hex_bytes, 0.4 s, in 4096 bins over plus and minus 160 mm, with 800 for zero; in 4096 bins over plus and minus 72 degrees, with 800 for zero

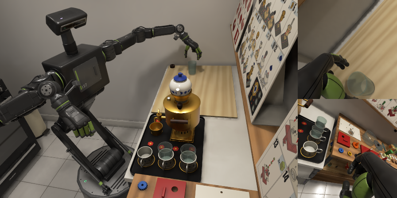R -318 569 627, 0 100 0, 83 0 -56, 8, tips 17 31 106, 18 64 108, 7 43 74, -10 41 66, -22 39 60. L 242 678 1489, -1 100 0, -86 -1 50, 81, tips 15 1 124, 24 -94 125, 7 -95 125, -10 -40 66, -21 -39 60. Base. Camera 827, -7 56 82, 99 12 0

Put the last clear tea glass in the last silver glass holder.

7FC801802800800800EB98008008008008008008008008008008008008008008007FA80583E7FE80B7F527C800800800800800800800800800800800800800800800800800800
